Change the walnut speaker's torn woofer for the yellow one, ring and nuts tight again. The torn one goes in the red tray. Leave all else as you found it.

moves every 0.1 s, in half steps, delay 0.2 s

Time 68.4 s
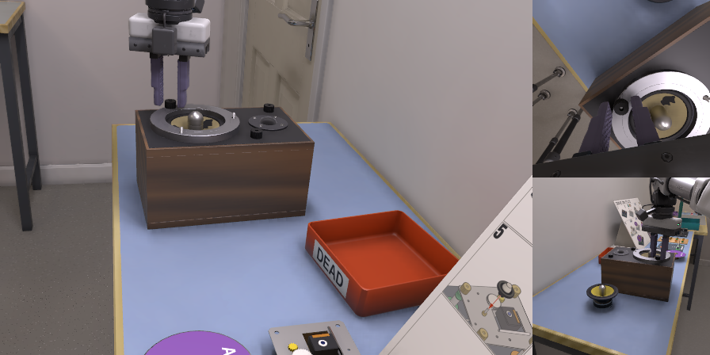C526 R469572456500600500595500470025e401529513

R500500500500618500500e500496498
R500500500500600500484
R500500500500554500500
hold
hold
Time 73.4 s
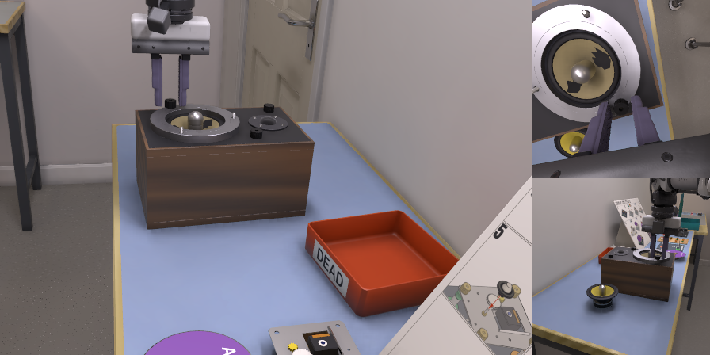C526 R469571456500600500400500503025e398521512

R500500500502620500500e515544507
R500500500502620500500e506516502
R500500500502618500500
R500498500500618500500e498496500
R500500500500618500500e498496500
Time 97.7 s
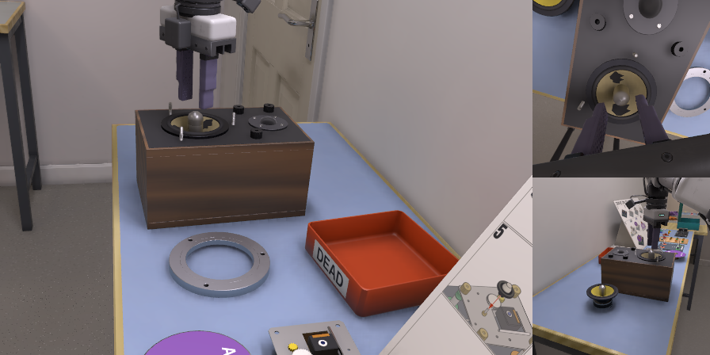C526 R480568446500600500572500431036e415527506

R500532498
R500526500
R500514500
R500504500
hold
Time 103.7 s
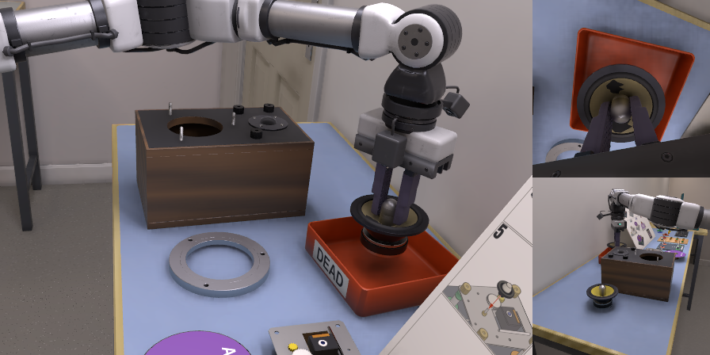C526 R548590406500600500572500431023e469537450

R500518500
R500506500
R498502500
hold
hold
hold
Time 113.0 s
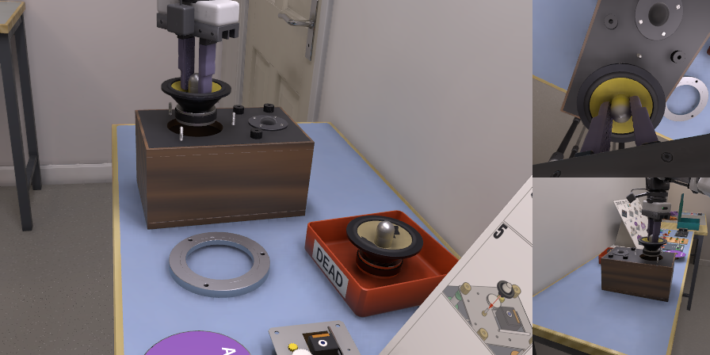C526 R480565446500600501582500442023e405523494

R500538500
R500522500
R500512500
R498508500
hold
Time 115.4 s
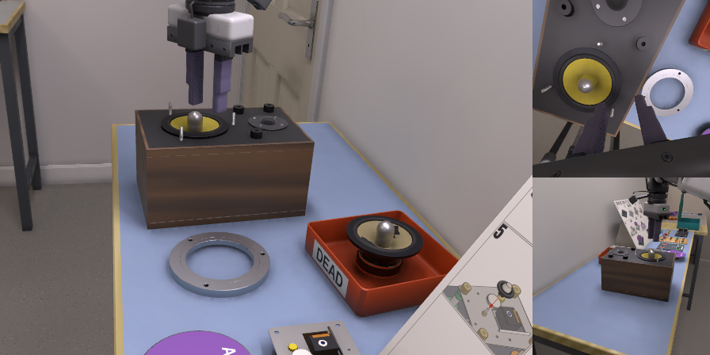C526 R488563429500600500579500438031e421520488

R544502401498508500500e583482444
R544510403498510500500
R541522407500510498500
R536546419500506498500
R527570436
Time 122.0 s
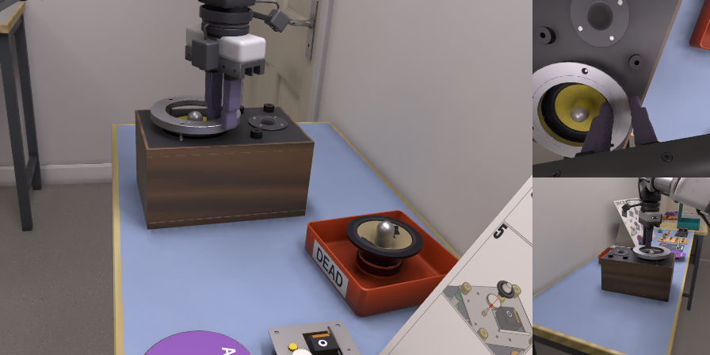C526 R490571437500600500571500430022e419525491

R500508500
R500508500
R500508500
R500506500
hold
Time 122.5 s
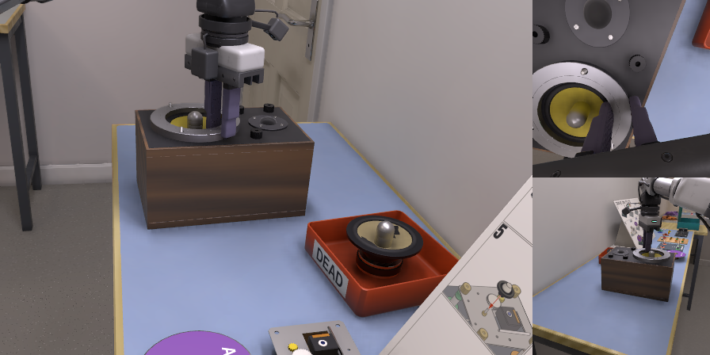C526 R490574437500600500571500430022e419526491

R500498500
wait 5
R500498500500500500510
R498500500
hold
hold
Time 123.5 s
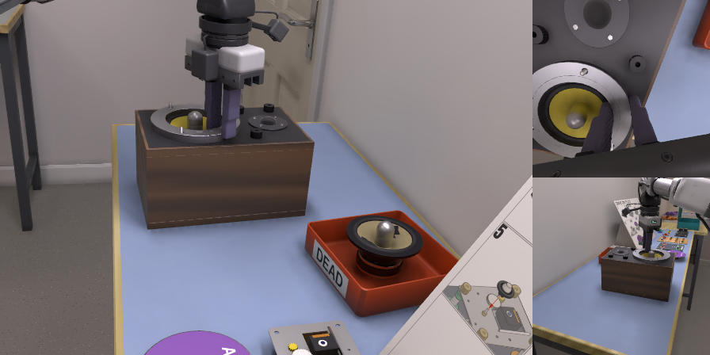C526 R490574436500600500571500430022e419526491

hold
R500498500500492500500
R500494500500482500500
R502488500500460500500
R502482502500436500500
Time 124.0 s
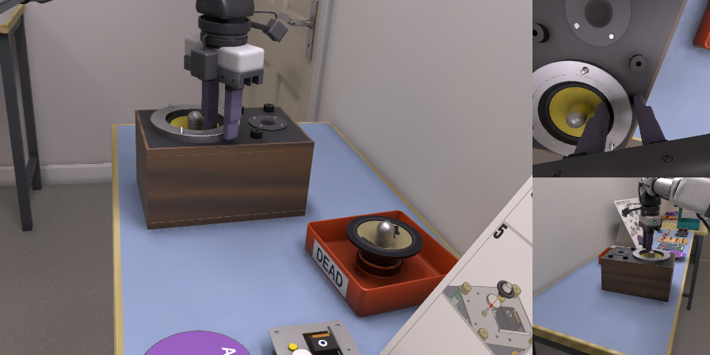C526 R490574436500600500574500433032e419526491

R506478502500418500500
R512476503498410500500
R518480503498406500500e505474488
R524486506500404500497e515490491
R528492506500404500500e517494491
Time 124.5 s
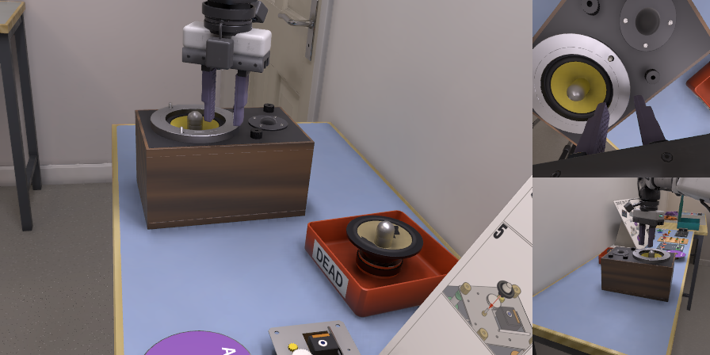C526 R492568437500600500600500495032e418517488

R530496506500404500500e521506494
R527500508500404498500e517500493
R527502508500404498500e517500493
R524506506500408500500e518508495
R520512504500414500500e514504495
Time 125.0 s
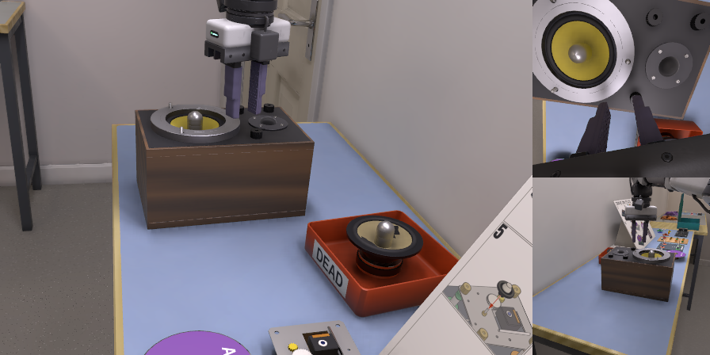C526 R499567439500600500566500575029e424517486

R514514503500430500500
R506510502500454498500
R502506500500476498500
hold
hold
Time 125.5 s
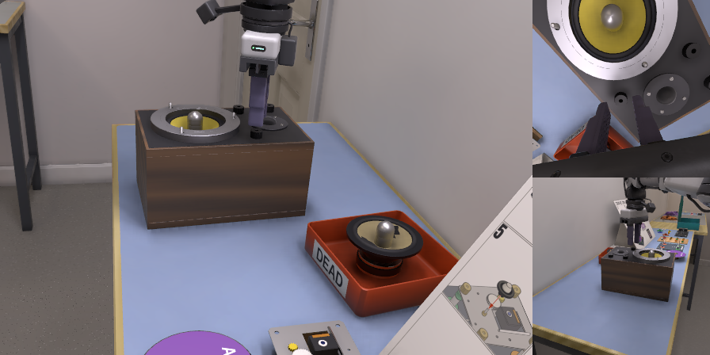C526 R503569440500600500509500600029e425516485

R500502500
R500510500
R498518500
R498522500
R500522500
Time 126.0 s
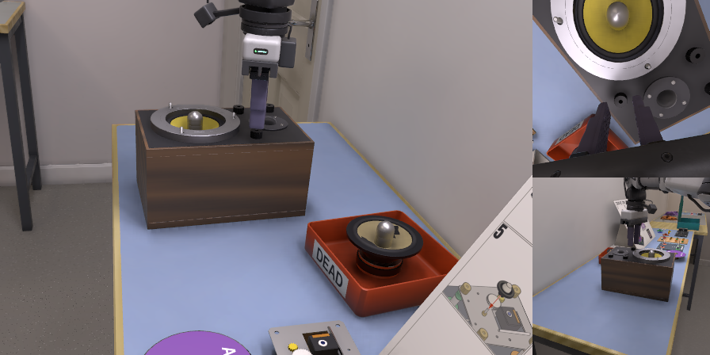C526 R503571440500600500507500600029e425517485

R500514498
hold
R500500500
R500500500500500500480
hold
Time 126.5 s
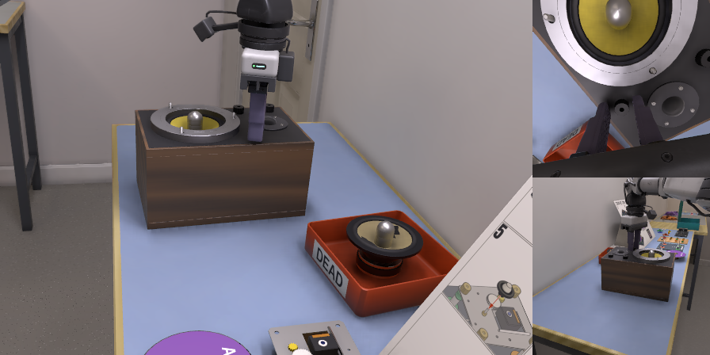C526 R503575439500600500507500600029e426518486

hold
hold
hold
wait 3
R500494502500490500500
R500486500500476500500
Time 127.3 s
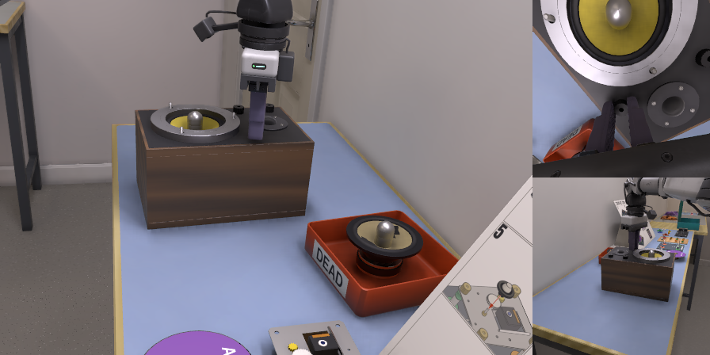C526 R503575439500600500507500600016e426518486

R496476498500456500500e500504502
R492468497500438500500e496500502
R480466494500424500500e490498503
R469466490500416500500e480490504
R459476487498412500500e473488506
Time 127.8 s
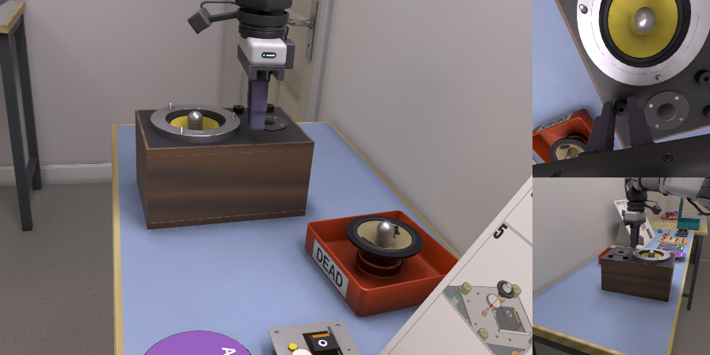C526 R502569439500600500469500595016e424517486

R455486487498410500500e471494510
R453492486500410500500e469490508
R453496486500412502500e473498510
R453498484498412502500e471496508
R453500484498412500500e473506510
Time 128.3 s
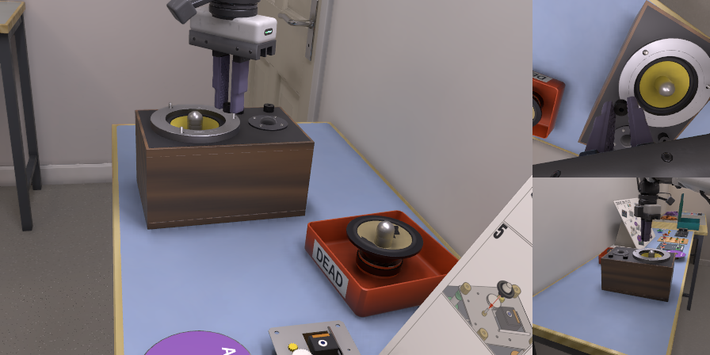C526 R490564436500600501409500541016e416515488

R455500487500418500500e473500508
R461500487500428500500e472482500
R473500492500448502500
R484500495498468502500
R494500498498486500500
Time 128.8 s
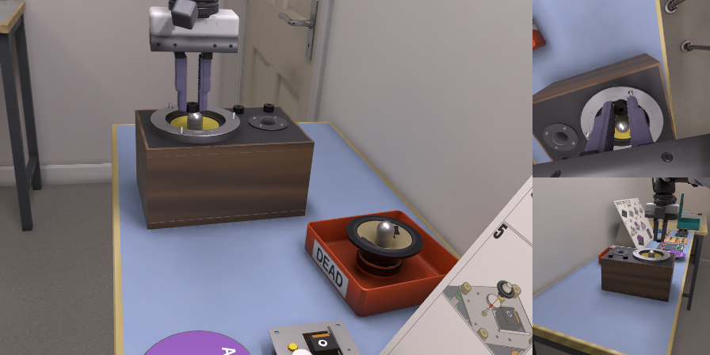C526 R478564432500600501405500469016e409512489

R498500500500496500500
R500500500
hold
hold
R498504502
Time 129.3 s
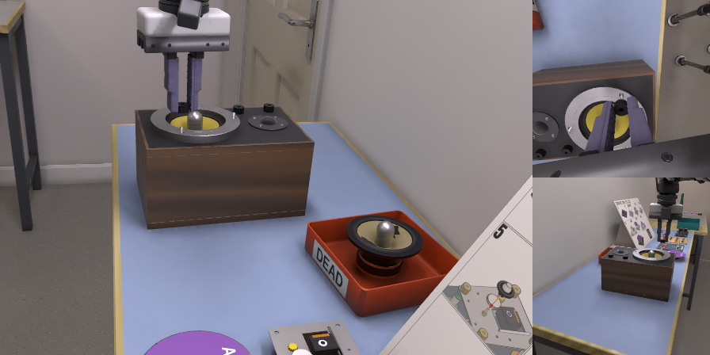C526 R477564431500600500409500459016e408511489

R498508502
R498512502
R498512500
R500510500
R500510500
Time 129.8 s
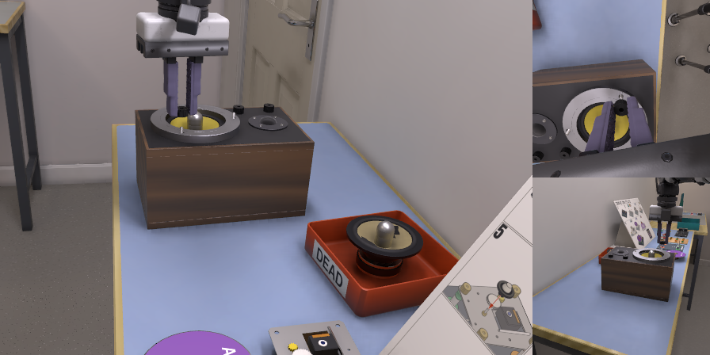C526 R477566432500600500409500459016e407512489

R500512500
R500512500
R500510500
R500510500
R500512500
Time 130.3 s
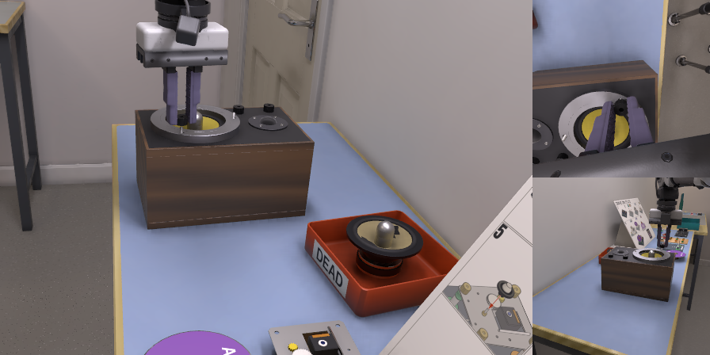C526 R477569432500600500409500460016e408513490

R500512500
hold
hold
R498500500500550500500
R500500500500600500500e515548515
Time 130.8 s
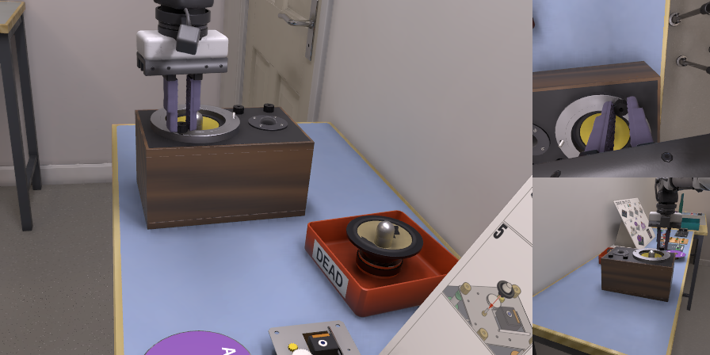C526 R477571432500600500409500459016e408514490

R500500498500618500500
R500500498500618500500e521558514
R500500498500618500500
R500500498500620500500e508522505
R500500498500620500500
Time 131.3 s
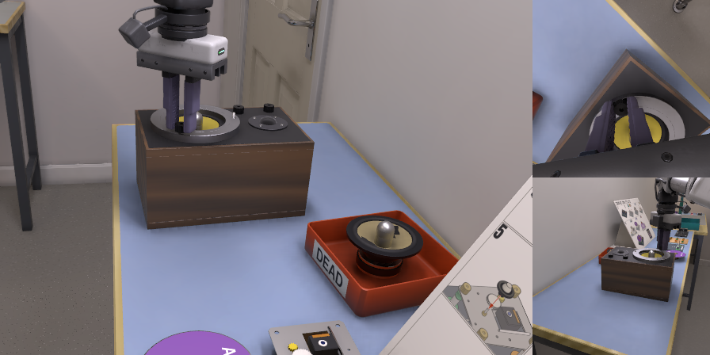C526 R477571432500600500418500558016e413528494

R500500498500620500500e500498500
R500500498500620500500
R500500498500618500500e498496500
R500500498500618500500e500496498
R500500498500620500500e498490498
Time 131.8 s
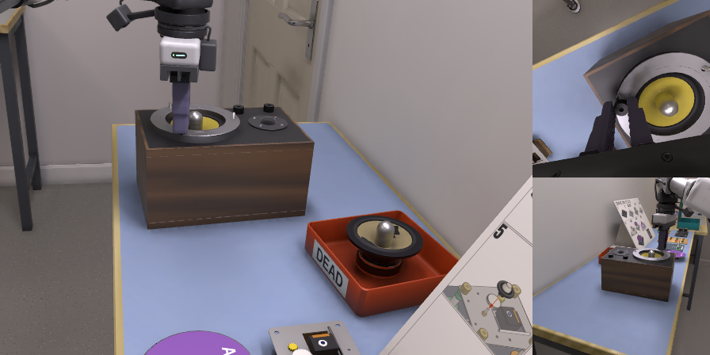C526 R476571432500600500517500599016e413529494

R500500498500620500500e502502500
R500500496500620500500e500498500
R500500496500620500500e502502500
R500500496500618498500e500496498
R500500496500618498500e502506500
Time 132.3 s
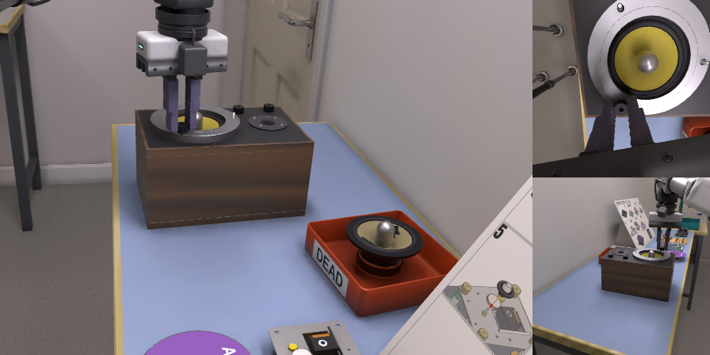C526 R477571432499600500596501528016e413529494

R500500496500620500500e500498500
R500500496500620500500e498494500
R498500496500620500500e500498500
R498500496500620500500e502502500
R498500496500620500500e500500500
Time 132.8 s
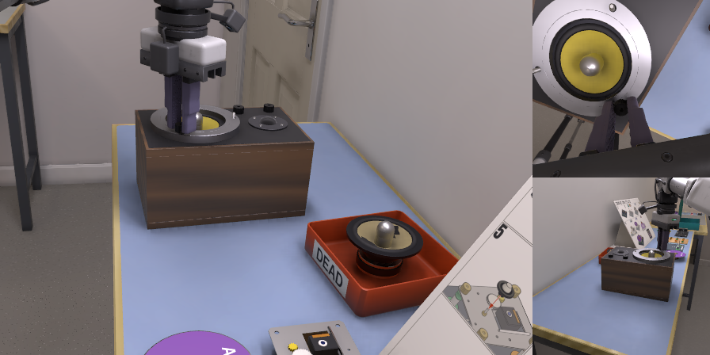C526 R477572432500600500567500426016e413528494

R498500496500620500500e502500498
R498500498500610500510e498498500
R498500498500570500509
hold
hold
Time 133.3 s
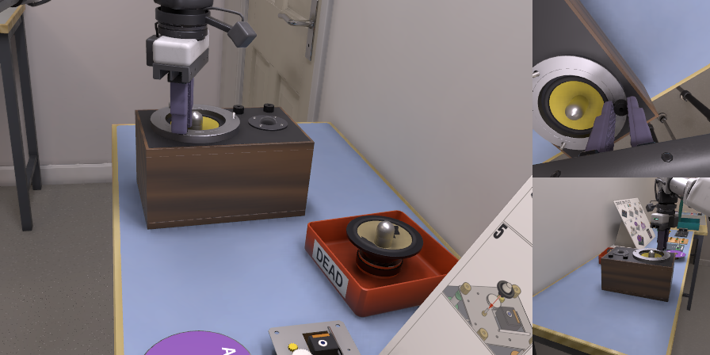C526 R477572432500600500477500403016e413529494

hold
hold
R500500500500492500500
R500500500500450500500
R500500500500406500500
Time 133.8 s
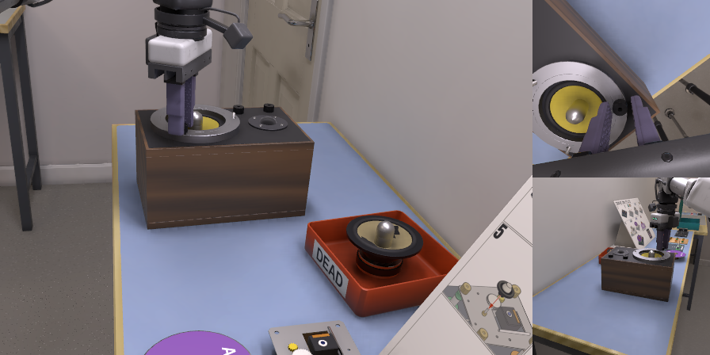C526 R477572432500600500477500403025e413529494

R500500500500386500500e483446489
R500500500500382500500
R500500502500380500500e490476493
R500500502498380500500e496496498
R500500500498382500500e500500500
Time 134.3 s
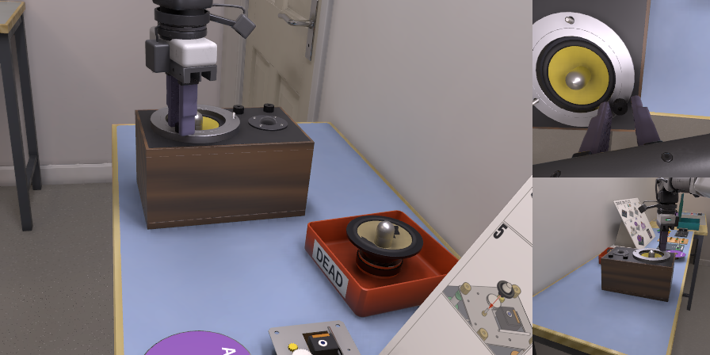C526 R476572432500600501570501429025e409518491

R500500500500382500500e502504502
R500502498500380500500e500498500
R500500500500380500500e500502500
R500500500500380500500e498498500
R500500500498382498500e500504500
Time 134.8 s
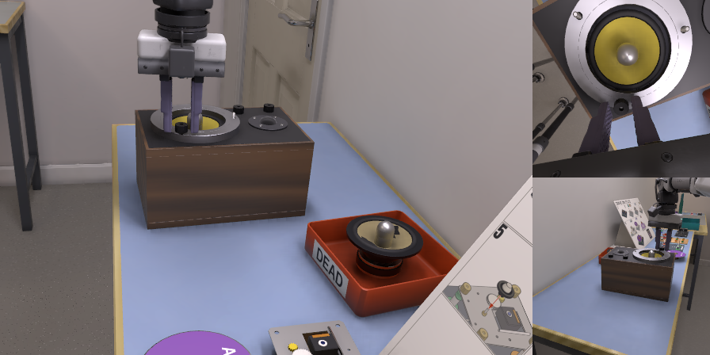C526 R476572432499600500594500533025e409518491

R500500500500382500500e500502502
R500500500500380500500e500498500
R500500500500380500500e502502500
R500500500500382500500e498496500
R500502500500382500500e502502500
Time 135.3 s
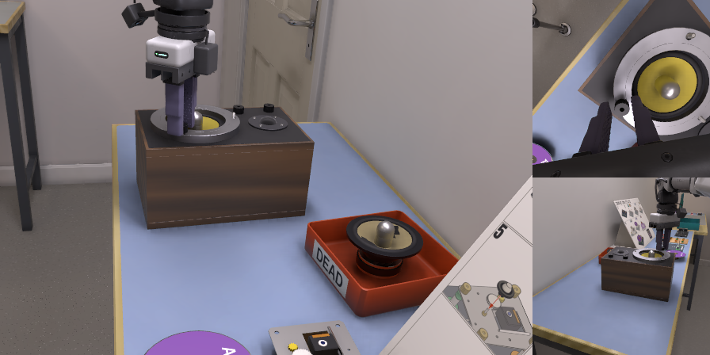C526 R476572432500600500512500599025e409518492

R500502500500380500500e500500500
R500500500500380498500e498500500
R500500500500380498500e500504502
R500500500498382500500e498498500
R500500500498390500500e502508502
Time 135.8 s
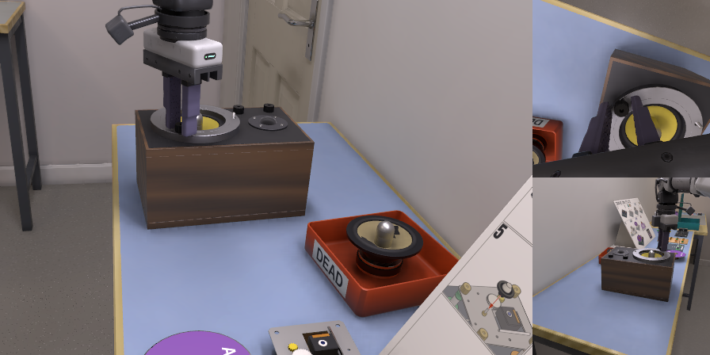C526 R476572432500600500416500554025e409518492

R500500500500430500500e506514502
R500500500500474500500
hold
R500500500
R500500500500502500484
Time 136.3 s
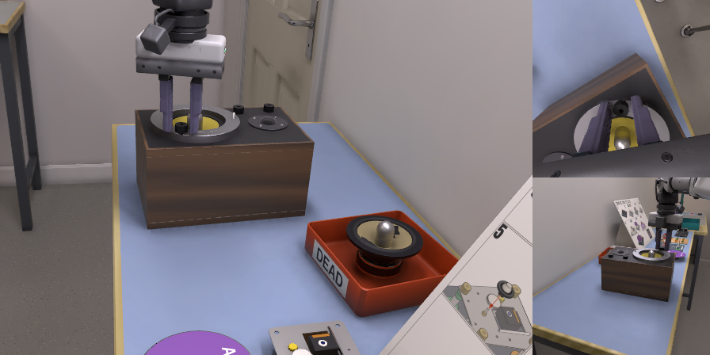C526 R476572432500600500400500503025e409520492

hold
R500500500
hold
hold
hold
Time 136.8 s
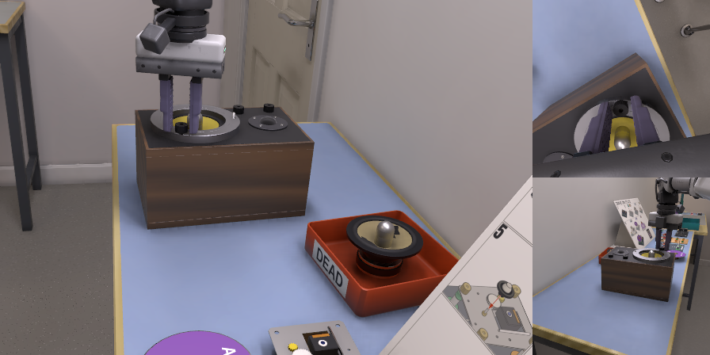C526 R477572432500600500400500503017e410520492

R500500500500508500500
R500500500500550500500
R500502500502594500500
R500502500502614500500e521552510
R500500498502618500500e517542507
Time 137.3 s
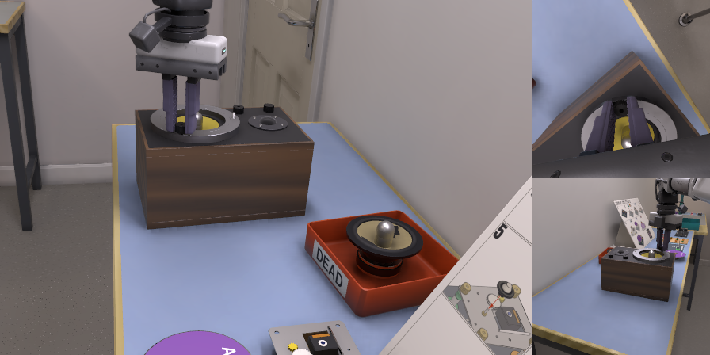C526 R477572432500600500408500539016e411524493

R500500498500618500500e508514501
R500500498500620500500e502504500
R500500498500620500500e500500500
R502500498500620500500e498490498
R502500498500618500500e502496498
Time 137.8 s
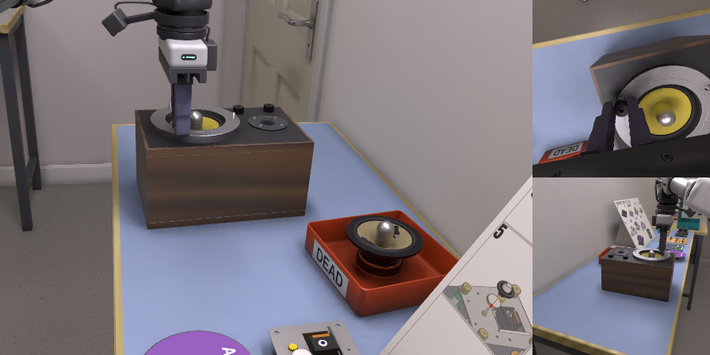C526 R476572432500600500495500600016e413529494

R502500498500618500500e500498500
R500500498500620500500e502504500
R500500496500620500500e502502500
R500500496500620500500e502502500
R500500496500620500500e502498498
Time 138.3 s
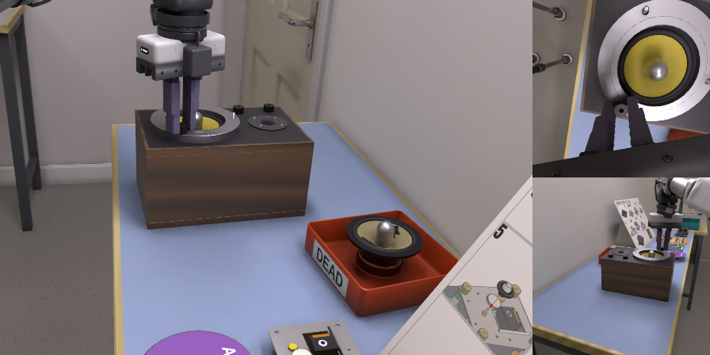C526 R476572432500600500587500548016e413529494

R500500496500620500500e502502500
R500500496500618500500e500498500
R500500496500618500500e502502500
R498500496500620500500e500500500
R498500496500620500500e502502500
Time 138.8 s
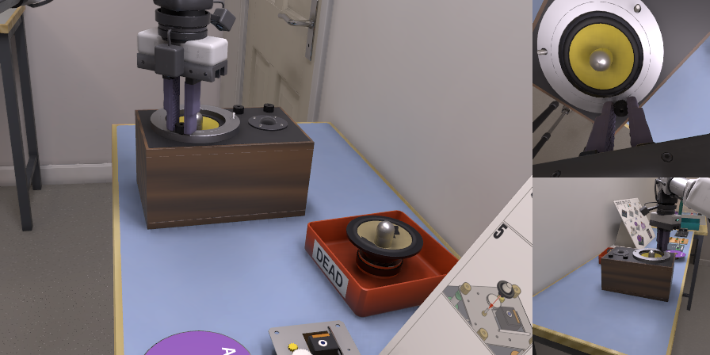C526 R477572432500600500582500443016e413529494

R498500496500620500500e498490498
R498500496500620500500e500500500
R498500496502612500510
R498500498502570500509
R498500498500524500500
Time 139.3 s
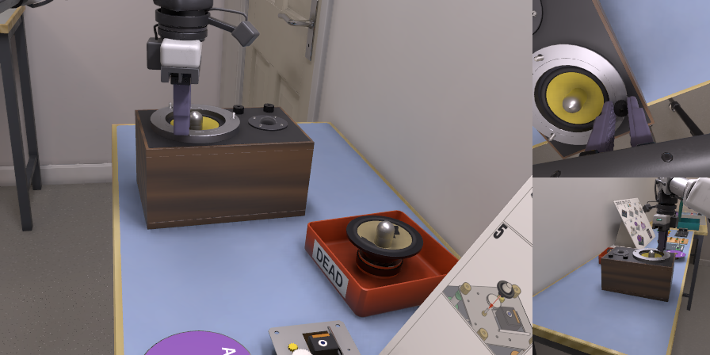C526 R477572432500600500485500401016e414531494

hold
hold
hold
hold
hold
R500500500500492502500
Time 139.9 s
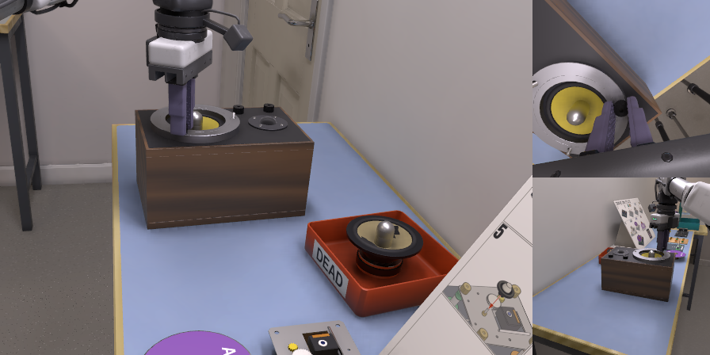C526 R477572432500600500475500403025e414532494

R500500500500450500500
R500500500500406500500
R500500500498384500500
R500500500498380500500e479448490
R500500500500382500500
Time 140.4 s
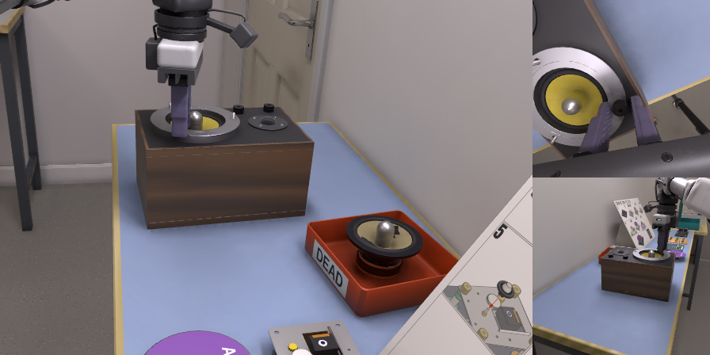C526 R477572432500600500522500402025e412526493

R500498500500382500500e491468491
R500500502498380500500e490484497
R500500502498380500500e498502502
R500500500500382500500e500500500
R500500498500382500500e502502500
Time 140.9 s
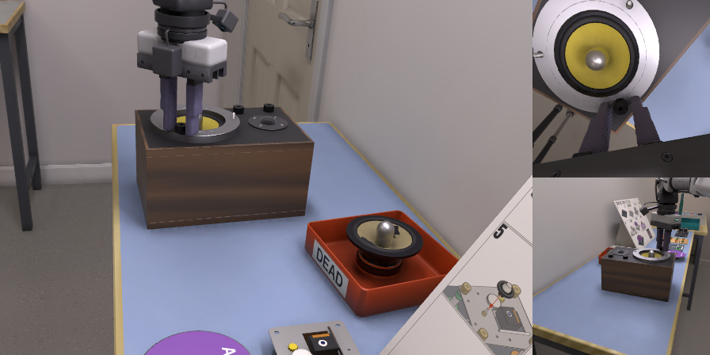C526 R477572432500600500597500478025e409518492

R500500500500380500500e500502500
R500500500500380500500e498498500
R500500500500382500500e500504502
R500500500500382500500e498496500
R500500500500380500500e500502502
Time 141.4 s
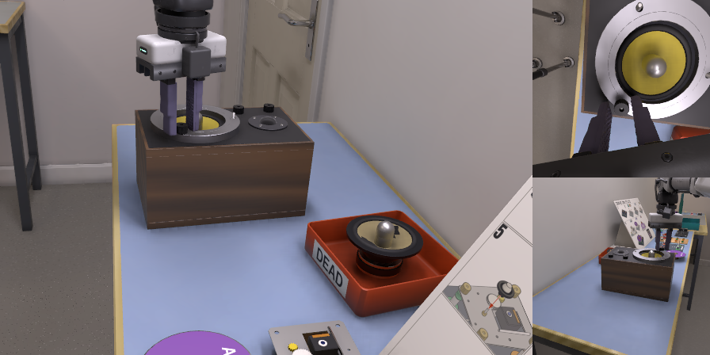C526 R477572432499600500563500578025e409518491

R500500500500380500500e500500500
R500500500500382498500e500500500
R500500500500382498500e500504502
R500500500500380500500e500498500
R500500500498380500500e502502498
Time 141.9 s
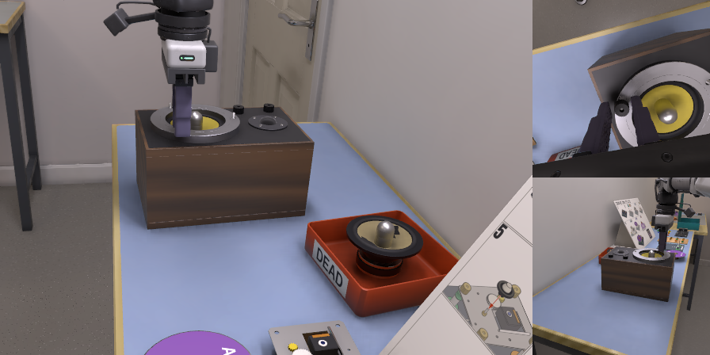C526 R477572432500600500457500590025e409518492

R500500500500380500500e500496498
R500500500500390500500e502506502
R500500500500430500500
hold
R500500500
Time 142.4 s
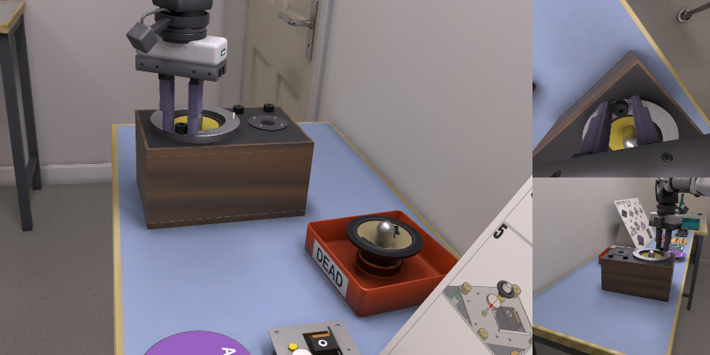C526 R477572432500600500400500508025e409519492

hold
R500500500500500500484
hold
hold
hold
hold
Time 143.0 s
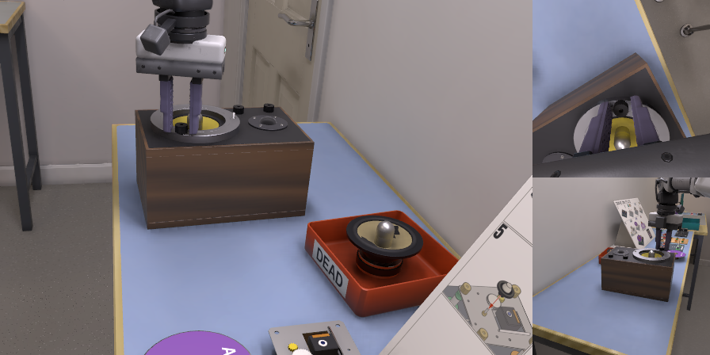C526 R477572432500600500400500503017e409518492

hold
R500500500500508500500
R500500500500550500500e507528509
R500500500500594500500
R500500498500614500500
R500500498500618500500
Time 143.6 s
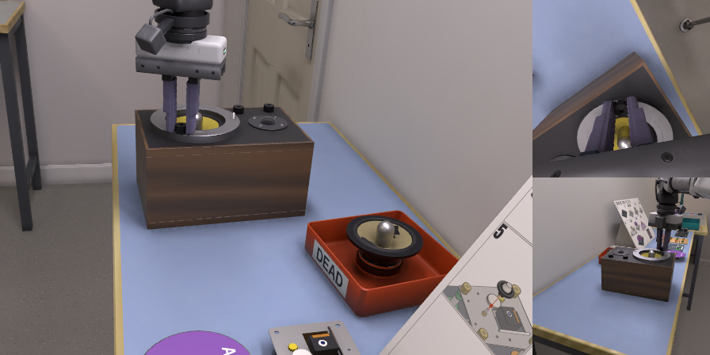C526 R477572432500600500404500528016e411523493

R500500498500620500500e510522503
R500500498500620500500e504506500
R500500498500620500500e500496498
R500500498500620500500e502500498
R502500498502618500500e504498498
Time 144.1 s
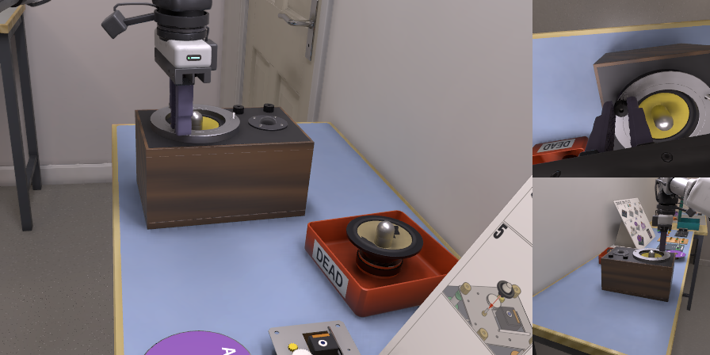C526 R476572432500600500483500599016e413529494

R502500498502618500500e504502500
R500500498500620500500e500500500
R500498496500620500500e502502500
R500498496500620500500e502496498
R500498496500620500500e502500500
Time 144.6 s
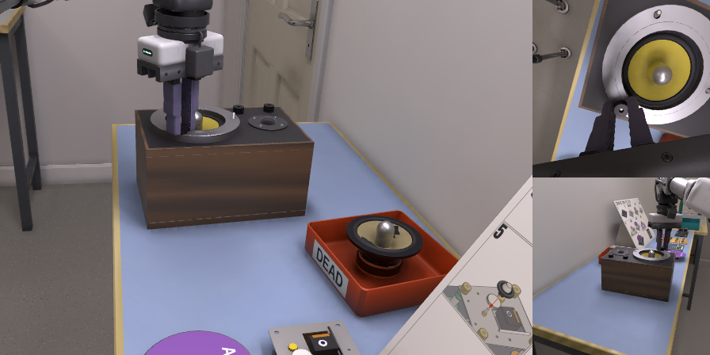C526 R476572432500600500582500558016e413529494

R500498496500618500500e500498500
R500498496500618500500e502502500
R500498496500620500500e502498498
R500498496500620500500e498490498
R498498496500620500500e500494498
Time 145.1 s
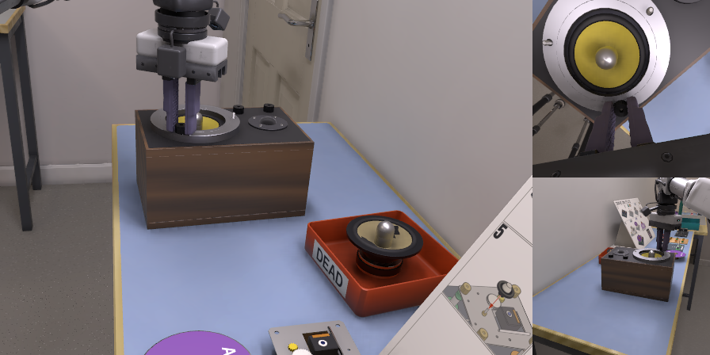C526 R477572432500600500588500452016e413530494

R498498496500620500500e500496498
R498498496500620500500e500500500
R498498496500610500510
R498498498500568500509
R498498498500526500500
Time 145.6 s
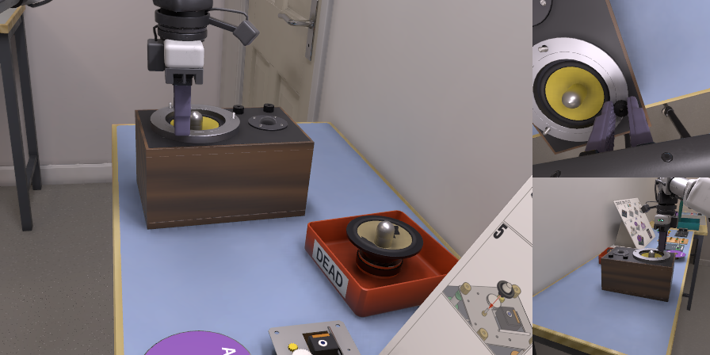C526 R477572432500600500495500400016e413531494

hold
hold
hold
R500500500500490500500
R500500500500450500500
